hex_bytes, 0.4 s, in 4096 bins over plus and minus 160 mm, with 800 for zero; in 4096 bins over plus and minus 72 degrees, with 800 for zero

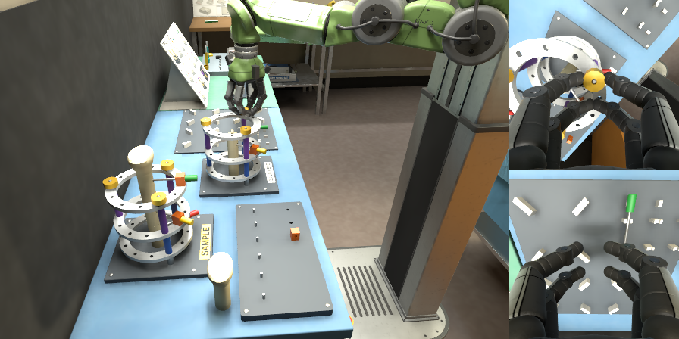R -37 490 1191, 0 100 0, 11 0 -99, 24, tips 18 -20 147, 18 20 146, -18 21 146, -18 -20 146. L -23 393 905, -1 100 0, 82 1 58, 20, tips 19 18 146, 18 -19 146, -18 -6 142, -18 5 142. Base. Camera 564, 0 54 84, 100 0 0

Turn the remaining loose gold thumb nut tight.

800800800800800800CDA8008008008008008008008008008008008008547548017FB7F7D69F647FB82980E8007D881B8007D781D80082B820800800800
